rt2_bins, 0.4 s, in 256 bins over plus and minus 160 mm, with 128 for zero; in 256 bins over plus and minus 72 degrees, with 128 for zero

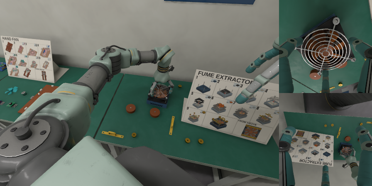R 448 -56 433, 0 0 -100, 0 100 0, 142, tips 0 -82 147, 71 41 147, -71 41 147. L 606 296 92, 0 0 -100, 33 -94 0, 114, tips 0 66 147, 56 -32 146, -56 -32 147. Base. Head 38 46. Camera 91 51 645, 54 43 -72, 62 -79 0

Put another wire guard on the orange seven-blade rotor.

0 128 128 128 128 128 128 0 128 128 128 128 128 128 128 128 128 128 128 130 128 128 128 51 128 130 128 132 126 128 124 126 128 128 128 128 128 128
